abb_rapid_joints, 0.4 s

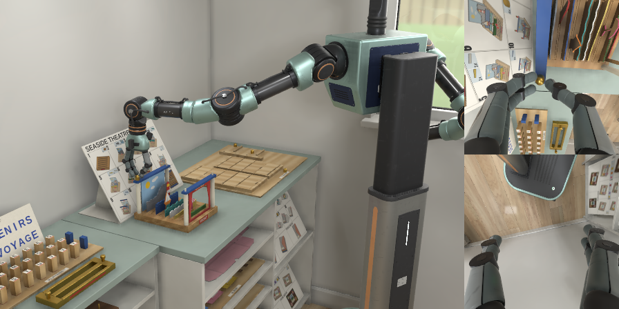R joints -58 6 126 4 -67 -16, 94 -254 -7, 0 0 -100, 94 34 0, 126, tips 0 -75 146, 12 74 147, -12 74 147. L joints 25 61 44 53 -86 -10, 404 740 179, 5 2 -100, -87 -49 -5, 12, tips 0 14 145, 12 -15 147, -12 -16 146. Torso joints 841. Base. Camera -1349 1454 882, 80 -50 -32, -53 -85 0
T_ROB_R: MoveAbsJ [-58.2,6.3,125.6,3.7,-67.2,-16.0], vmax, fine, tool0;
T_ROB_R: g_MoveTo 126.1;
T_ROB_R: Set_thumb [0.0,-74.9,145.6];
T_ROB_R: Set_index [11.5,73.7,146.7];
T_ROB_R: Set_middle [-11.5,73.7,146.7];
T_ROB_L: MoveAbsJ [24.8,60.9,44.1,53.3,-85.9,-9.6], vmax, fine, tool0;
T_ROB_L: g_MoveTo 12.5;
T_ROB_L: Set_thumb [0.0,13.9,145.1];
T_ROB_L: Set_index [11.5,-15.2,146.6];
T_ROB_L: Set_middle [-11.5,-16.2,146.2];
Set_torso [840.5];
Set_base [0.0,0.0,0.0];

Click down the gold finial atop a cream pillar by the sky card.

T_ROB_R: Set_index [11.5,73.6,146.8];
T_ROB_R: Set_middle [-11.5,73.6,146.8];
T_ROB_L: MoveAbsJ [24.6,61.1,44.5,53.6,-86.1,-9.4], vmax, fine, tool0;
T_ROB_L: g_MoveTo 7.8;
T_ROB_L: Set_thumb [0.0,11.3,145.1];
T_ROB_L: Set_index [11.5,-9.9,146.6];
T_ROB_L: Set_middle [-11.5,-11.2,146.2];
Set_base [0.1,-0.1,0.0];
